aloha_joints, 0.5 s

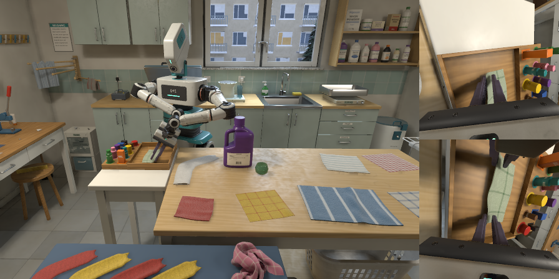R joints 98 -18 -112 85 -88 95 -108, 372 33 33, 22 -45 -87, 41 -76 50, 16. L joints 82 47 -95 104 -96 51 85, 507 99 33, 23 -44 -87, 40 -77 50, 16. Torso joints 376. Base. Camera 1541 1005 681, -82 -43 -37, -46 89 0
[1.428, 0.819, -1.654, 1.819, -1.669, 0.892, 1.480, 0.12, 1.718, -0.313, -1.963, 1.479, -1.531, 1.653, -1.883, 0.12, 0.376, 0.000, 0.000, 0.000]

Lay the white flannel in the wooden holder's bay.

[1.450, 0.820, -1.652, 1.826, -1.655, 0.932, 1.486, 0.13, 1.730, -0.289, -1.935, 1.501, -1.521, 1.645, -1.886, 0.12, 0.376, 0.000, 0.000, 0.000]
